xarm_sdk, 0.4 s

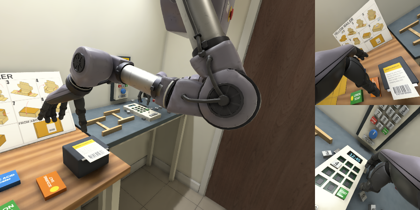R 383 -389 60, 0 0 -100, 99 -17 0, 52, tips 15 14 125, 23 80 126, 5 81 126, -11 40 66, -27 37 59. L 260 300 188, 0 0 -100, -100 0 0, 96, tips 15 12 123, 26 -105 124, 5 -106 125, -16 -106 122, -40 -102 103. Base. Camera -161 618 443, 38 -87 -32, -89 -43 13
right.set_servo_cartesian([383.1, -388.7, 60.1, -179.9, 0.0, 80.1])
right.set_gripper_position(456)
right.move_thumb(14.7, 13.8, 124.9)
right.move_index(23.5, 80.1, 125.7)
right.move_middle(5.0, 80.5, 125.8)
right.move_ring(-11.3, 40.1, 65.6)
right.move_little(-27.0, 37.4, 59.4)
left.set_servo_cartesian([260.1, 299.7, 188.2, -180.0, 0.0, -90.0])
left.set_gripper_position(850)
left.move_thumb(15.0, 12.0, 123.1)
left.move_index(25.9, -105.4, 124.4)
left.move_middle(5.0, -106.2, 125.3)
left.move_ring(-16.1, -106.3, 121.7)
left.move_little(-39.7, -102.0, 103.2)
base.move(0.0, 0.0, 0.0)

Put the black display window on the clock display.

right.set_servo_cartesian([429.2, -439.7, 40.6, -179.7, 0.4, 77.7])
right.set_gripper_position(744)
right.move_thumb(14.7, -3.4, 124.9)
right.move_index(25.1, 96.5, 125.3)
right.move_middle(5.0, 96.8, 125.4)
right.move_ring(-11.5, 40.3, 65.0)
right.move_little(-27.0, 37.3, 59.0)
left.set_servo_cartesian([260.0, 299.9, 188.0, -180.0, 0.0, -90.0])
